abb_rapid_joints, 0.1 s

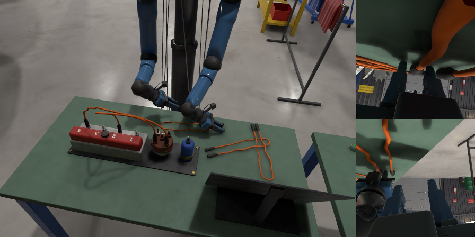R joints 5 -2 102 56 -106 83, 400 -65 96, -11 81 -58, -97 -21 -11, 37. L joints -28 21 58 -49 -104 -65, 499 179 19, 2 82 -57, -100 3 0, 27. Torso joints 787. Base. Camera 1365 -100 930, -72 4 -70, 2 100 3
T_ROB_R: MoveAbsJ [4.8,-1.6,101.6,55.7,-106.2,83.3], vmax, fine, tool0;
T_ROB_R: g_MoveTo 36.7;
T_ROB_L: MoveAbsJ [-27.9,20.7,58.3,-49.3,-104.3,-65.2], vmax, fine, tool0;
T_ROB_L: g_MoveTo 27.3;
Set_torso [786.5];
Set_base [0.0,0.0,0.0];

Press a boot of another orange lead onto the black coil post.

T_ROB_R: MoveAbsJ [4.7,-1.5,101.5,55.7,-106.1,83.3], vmax, fine, tool0;
T_ROB_L: MoveAbsJ [-27.8,21.0,57.5,-49.2,-103.9,-64.8], vmax, fine, tool0;
T_ROB_L: g_MoveTo 0.0;
Set_base [0.0,0.2,0.0];
